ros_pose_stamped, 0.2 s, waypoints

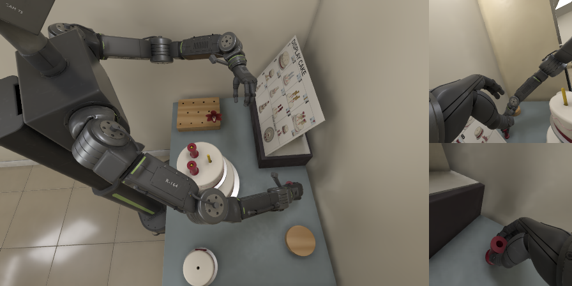R 570 -456 43, 16 34 -92, 90 -43 0, 17, tips 13 21 105, 20 51 106, 5 51 106, -8 34 55, -18 33 50. L 487 -175 382, -39 -52 -76, -19 86 -48, 44, tips 13 -11 105, 20 -68 106, 5 -67 105, -8 -34 55, -18 -33 50. Base. Camera 221 -546 953, 17 43 -89, 87 -49 -7
right_pose: {position: {x: 0.5697, y: -0.4563, z: 0.0432}, orientation: {x: -0.830, y: -0.522, z: -0.165, w: 0.104}}
right_gripper: {position: 0.0173}
right_thumb: {thumb_x: 0.0127, thumb_y: 0.0208, thumb_z: 0.1050}
right_index: {index_x: 0.0203, index_y: 0.0508, index_z: 0.1058}
right_middle: {middle_x: 0.0051, middle_y: 0.0507, middle_z: 0.1058}
right_ring: {ring_x: -0.0079, ring_y: 0.0338, ring_z: 0.0551}
right_little: {little_x: -0.0177, little_y: 0.0330, little_z: 0.0502}
left_pose: {position: {x: 0.4874, y: -0.1752, z: 0.3820}, orientation: {x: 0.037, y: -0.938, z: 0.267, w: 0.220}}
left_gripper: {position: 0.0444}
left_thumb: {thumb_x: 0.0125, thumb_y: -0.0107, thumb_z: 0.1046}
left_index: {index_x: 0.0201, index_y: -0.0679, index_z: 0.1055}
left_middle: {middle_x: 0.0053, middle_y: -0.0675, middle_z: 0.1054}
left_ring: {ring_x: -0.0083, ring_y: -0.0335, ring_z: 0.0552}
left_little: {little_x: -0.0181, little_y: -0.0331, little_z: 0.0500}
base: {forward: 0.0000, left: 0.0000, turn_left: 0.000}

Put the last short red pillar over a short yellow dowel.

right_pose: {position: {x: 0.5700, y: -0.4561, z: 0.0429}, orientation: {x: -0.830, y: -0.522, z: -0.165, w: 0.104}}
right_gripper: {position: 0.0009}
right_thumb: {thumb_x: 0.0133, thumb_y: 0.0341, thumb_z: 0.1020}
right_index: {index_x: 0.0193, index_y: 0.0438, index_z: 0.1044}
right_middle: {middle_x: 0.0051, middle_y: 0.0479, middle_z: 0.1037}
right_ring: {ring_x: -0.0079, ring_y: 0.0338, ring_z: 0.0543}
right_little: {little_x: -0.0177, little_y: 0.0330, little_z: 0.0487}
left_pose: {position: {x: 0.4875, y: -0.1753, z: 0.3819}, orientation: {x: 0.037, y: -0.938, z: 0.266, w: 0.221}}
left_gripper: {position: 0.0446}
left_thumb: {thumb_x: 0.0126, thumb_y: -0.0103, thumb_z: 0.1046}
left_index: {index_x: 0.0201, index_y: -0.0680, index_z: 0.1055}
left_middle: {middle_x: 0.0053, middle_y: -0.0678, middle_z: 0.1054}
left_ring: {ring_x: -0.0084, ring_y: -0.0336, ring_z: 0.0547}
left_little: {little_x: -0.0180, little_y: -0.0332, little_z: 0.0500}
base: {forward: -0.0003, left: -0.0001, turn_left: 0.000}
